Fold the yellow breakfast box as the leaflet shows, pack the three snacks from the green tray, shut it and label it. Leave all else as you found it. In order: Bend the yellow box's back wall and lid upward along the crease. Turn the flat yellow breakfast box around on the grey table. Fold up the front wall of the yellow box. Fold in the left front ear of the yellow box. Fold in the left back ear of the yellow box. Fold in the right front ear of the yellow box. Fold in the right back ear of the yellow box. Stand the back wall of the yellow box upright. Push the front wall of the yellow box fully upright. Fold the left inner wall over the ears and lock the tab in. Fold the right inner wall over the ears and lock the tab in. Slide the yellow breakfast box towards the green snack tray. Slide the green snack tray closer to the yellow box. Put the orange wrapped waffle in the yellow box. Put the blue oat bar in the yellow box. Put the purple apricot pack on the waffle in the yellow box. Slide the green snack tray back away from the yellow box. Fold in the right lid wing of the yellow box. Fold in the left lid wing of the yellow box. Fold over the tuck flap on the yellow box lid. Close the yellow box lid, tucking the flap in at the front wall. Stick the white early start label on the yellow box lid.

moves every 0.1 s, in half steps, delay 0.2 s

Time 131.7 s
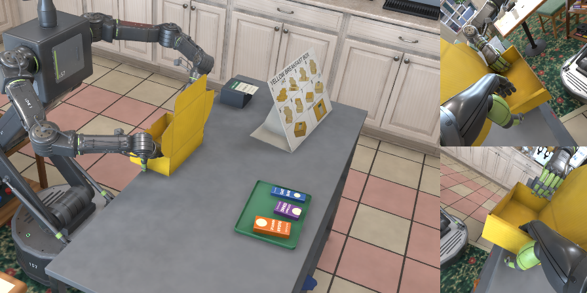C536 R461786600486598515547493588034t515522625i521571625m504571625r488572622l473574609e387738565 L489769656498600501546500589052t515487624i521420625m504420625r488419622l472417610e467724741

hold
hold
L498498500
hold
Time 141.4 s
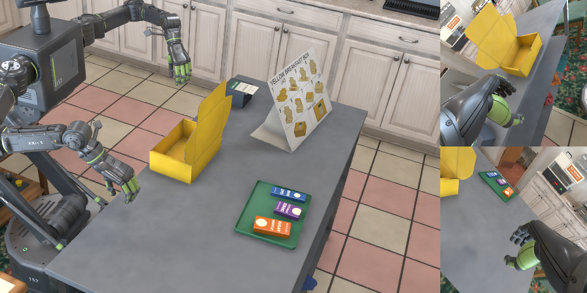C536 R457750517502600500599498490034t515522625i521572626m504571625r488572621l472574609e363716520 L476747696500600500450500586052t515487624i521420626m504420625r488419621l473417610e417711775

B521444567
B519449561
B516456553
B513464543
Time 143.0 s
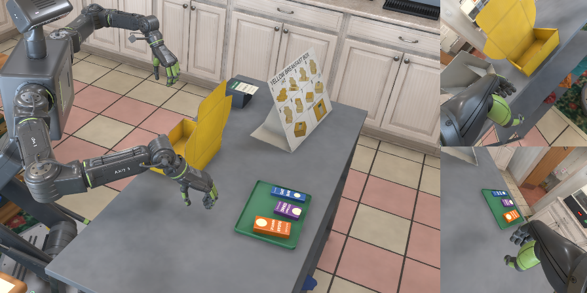C536 R505750516502600501597498522034t515522625i521572626m504571625r488572621l472574609e410716490 L466747692500600500425500566052t515487624i521420626m504420625r488419621l473417610e387711750

R533512524500516500500t500504499i500497499m500499500r500496500l500496500
R568526546500532500500t501516496i500491498m500496499
R585532558500540502500t500506499i500497500m500499500
R585530558500540502500t501516496i500492498m500496499
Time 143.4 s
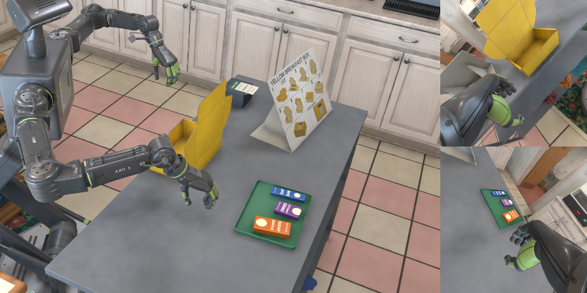C536 R507751517502600501598498518033t515523624i521571625m504571625r488571621l472573609e413716491 L466747692500600500425500566052t515487624i521420626m504420625r488419621l473417610e387711750

R583530558500540500500t500499501i500500501m500499500
R581532556500540498500t501510497i500494498m500496499
R577538554498540500500t499489503i500504501m500500501
R572546550498536500500e575508592
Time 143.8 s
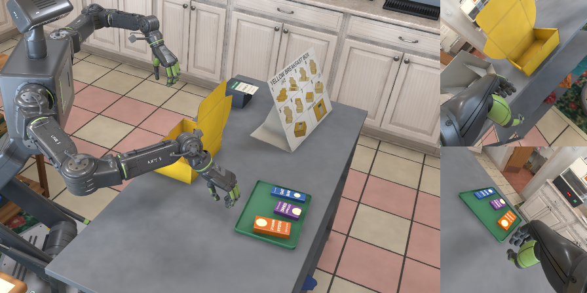C536 R528759531500600501599500486014t516536622i521564625m504567624r488568621l472570609e436720508 L466747692500600500425500566052t515487624i521420626m504420625r488419621l473417610e387711750

R550564535500524500500
R523574517500512498500
R506552504500506498500
R500516500
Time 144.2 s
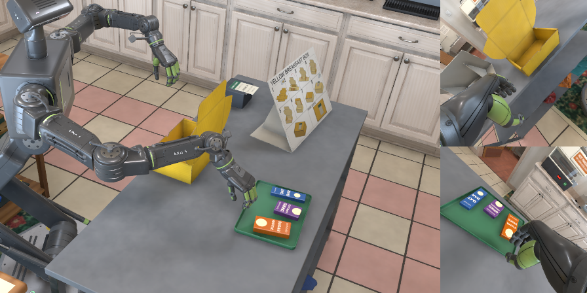C536 R541771540499600500594501465025t515527624i521567625m504567625r488568621l472570609e446724523 L466748692500600500425500566052t515487624i521420626m504420625r488419621l473417610e386711750

R498498498
hold
hold
hold
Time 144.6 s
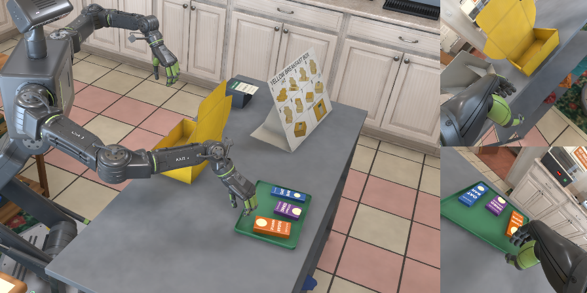C536 R541776540500600500593500464025t515527624i521567625m504567625r488568621l472570609e446725523 L466747692500600500425500566052t515487624i521420626m504420625r488419621l473417610e386711750

R498500498
hold
R498498498
hold
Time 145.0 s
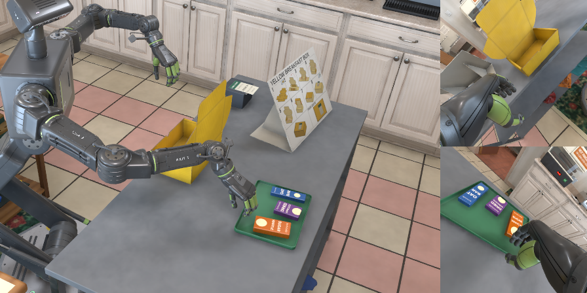C536 R541776540500600500593500464025t515527624i521567625m504567625r488568621l472570609e446725523 L466747692500600500425500566052t515487624i521420626m504420625r488419621l473417610e386711750

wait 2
R498516500
R498536500
R496546498
R496540498
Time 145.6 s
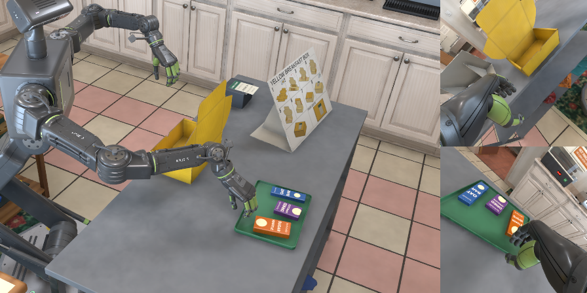C536 R541780540500600500593500464025t515527624i521567625m504567625r488568621l472570609e446727524 L466747692500600500425500566052t515487624i521420626m504420625r488419621l473417610e386711750

R496526500
R498508500500498500500
hold
hold
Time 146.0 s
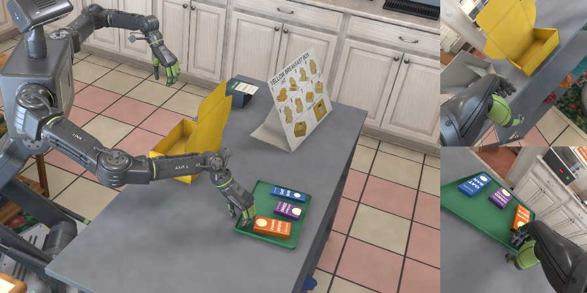C536 R541786540500600500593500464025t515527624i521567625m504567625r488568621l472570609e446730524 L466747692500600500425500566052t515487624i521420626m504420625r488419621l473417610e386711750

Rt500506500i500496500m500495500r500496500l500495500
hold
Rm500495500r500495500l500495500
Rt500505500i500496500m500495500r500495500l500495500
Rt500504500i500496500m500495500l500495500
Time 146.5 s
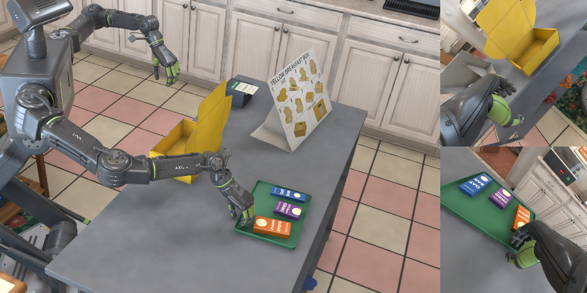C536 R541786540500600500593500464017t515532624i521564625m504563625r488564621l472566609e446730524 L466747692500600500425500566052t515487624i521420626m504420625r488419621l473417610e386711750

Rt500504500i500496500m500495500r500495500l500495500
Rt500505500i500496500m500495500r500495500l500495500
Ri500496500m500495500r500495500l500495500
Rt500505500i500496500m500495500r500495500l500495500
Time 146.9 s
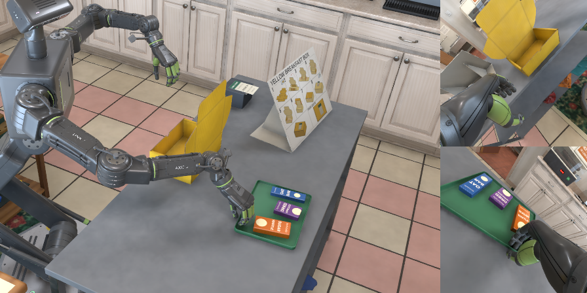C536 R541786540500600500593500464007t515536624i521559625m504557625r488559621l472560609e446730524 L466747692500600500425500566052t515487624i521420626m504420625r488419621l473417610e386711750

Rt500505500i500495500m499500500r500495500l501496500
Rt500500499i500495500
Rt500500499i500495500m500501499r500500499
Rt500509497i500498499m500496499r500498499l500497500
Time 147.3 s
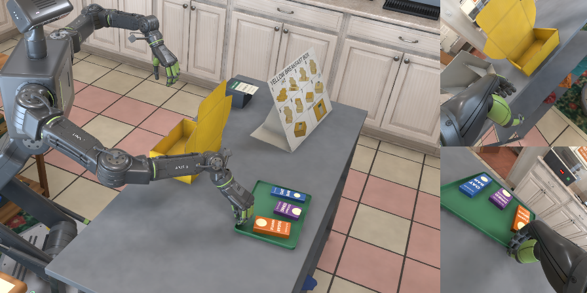C536 R541786540500600500593500464000t515539625i521555626m504555626r487554622l472554609e446730524 L466747692500600500425500566052t515487624i521420626m504420625r488419621l473417610e386711750

Rt501517495i500496497m501494498
Rt502521493i500493496m500494498
Rr501497499
Rt502518493i499492497
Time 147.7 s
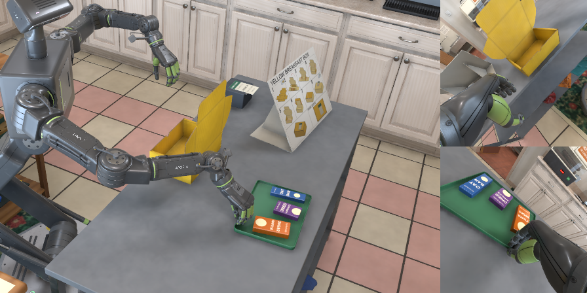C536 R541786540500600500593500464000t515540625i521554625m504554625r487553622l473552609e446730524 L466747692500600500425500566052t515487624i521420626m504420625r488419621l473417610e387711750

Rm501494497
R498498498
R490498495
R478496493
R465496488
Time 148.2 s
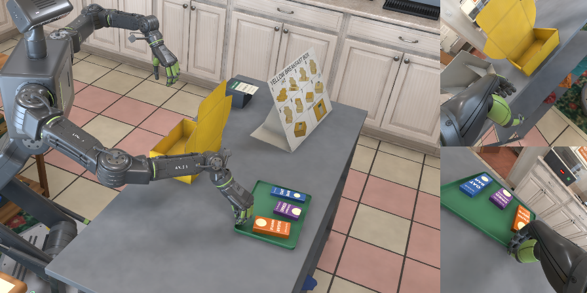C536 R541786540500600500594500465000t515541625i521554625m504554625r488554622l473551609e445730524 L466747692500600500425500566052t515487624i521420626m504420625r488419621l473417610e387711750

R455496484
R443496481e461492448
R435496479
R431496478
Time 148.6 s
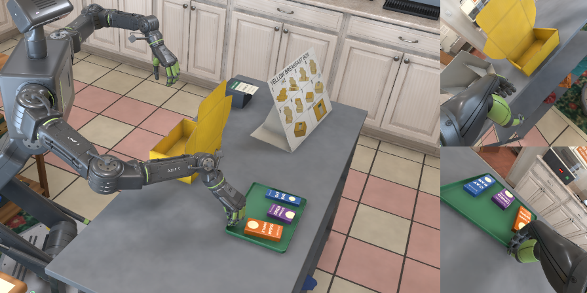C536 R532786537500600500593500465000t516541625i521554625m504554625r488553622l473551609e439730514 L466747692500600500425500566052t515487624i521420626m504420625r488419621l473417610e386711750

R431498478
R433496478
R431496478
R431496478
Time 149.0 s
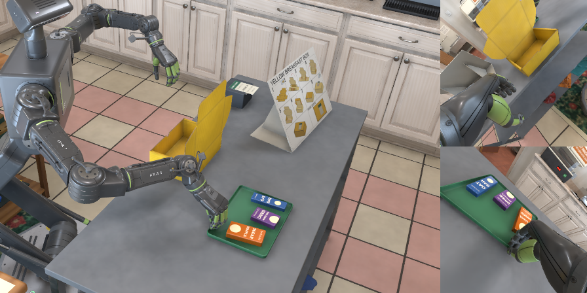C536 R517786532500600500593500464000t516541624i521555625m504553625r488552622l473551609e428729503 L466747692500600500425500566052t515487624i521420626m504420625r488419621l473417610e386711750

R431498478
R431498478
R431498478
R431498478
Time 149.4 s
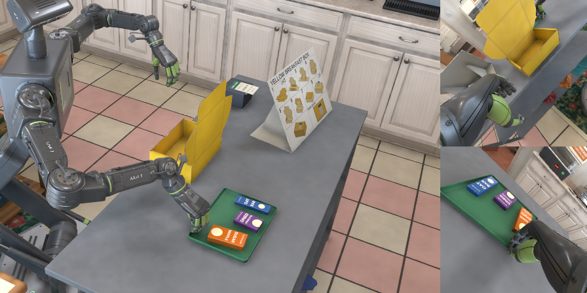C536 R502786527500600500593500464000t516541624i521555625m504553625r488552622l473551609e416726494 L466747692500600500425500566052t515487624i521420626m504420625r488419621l473417610e387711750

R431498480
R431496480
R431498478
R431498478
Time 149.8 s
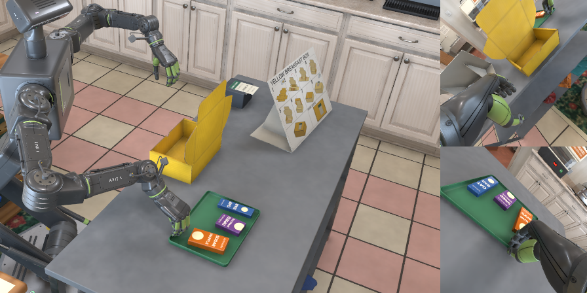C536 R488786523500600500593500464000t516541624i521555625m504553625r488552622l473551609e404722488 L466747692500600500425500566052t515487624i521420626m504420625r488419621l473417610e387711750

R433498478
R441496483
R449498485
R462498490
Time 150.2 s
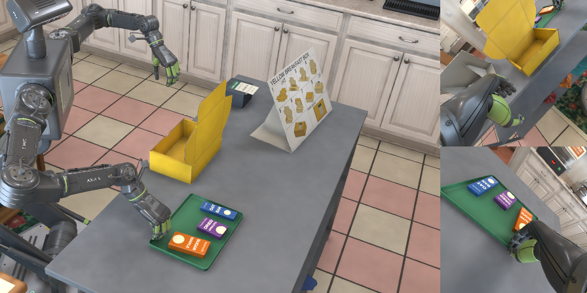C536 R474786518500600500593500464000t516541624i521555625m504553625r488552622l473551609e392716484 L466747692500600500425500566052t515487624i521420626m504420625r488419621l473417610e387711750

R474498493
R486498497t500516494i500490496m500493497
hold
hold
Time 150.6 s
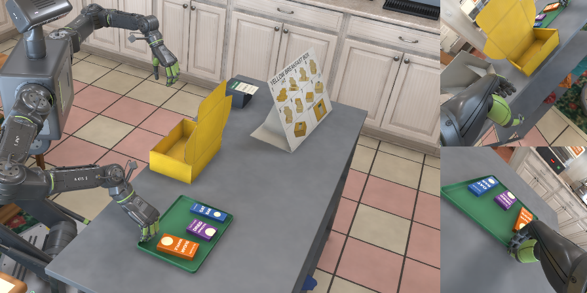C536 R469786516500600500593500464000t516541624i521555625m504553625r488552622l473551609e387713484 L466747692500600500425500566052t515487624i521420626m504420625r488419621l473417610e387711750

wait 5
Rt500509497i499495498m501497498r500499500
Rt500501500i500500501m500499500r500501500
Rt500498500i500502500m500502500r500502500l500502500
Rt500496500i500504500m499504500r500505500l500505500
Rt500490499i500511499m500511499r500511500l499513500
Rt500478499i500518500m500519500r500522500l499523500
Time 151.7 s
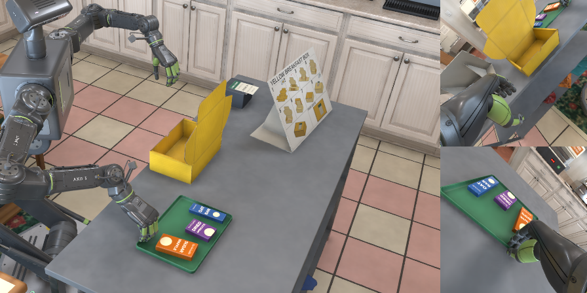C536 R468786516500600500593500464001t516539625i522556626m504554626r488553621l473551609e386713484 L466747692500600500425500566052t515487624i521420626m504420625r488419621l473417610e387711750

Rt499470500i500530500m500530500r500526501l500526502
Rt499475500i500523500m500523500r500520501l498525500
Rm501515500r500514500l501515499
Rr500508499l501508498
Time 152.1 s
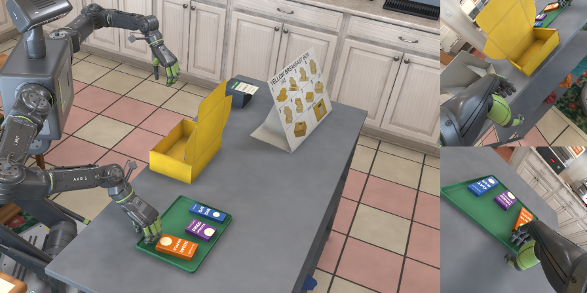C536 R468786516500600500593500464052t515514625i522581626m503580626r488578622l472579611e386713484 L466747692500600500425500566052t515487624i521420626m504420625r488419621l473417610e387711750

Rt500499500i499501500r500505499
hold
R500482500
R500454500
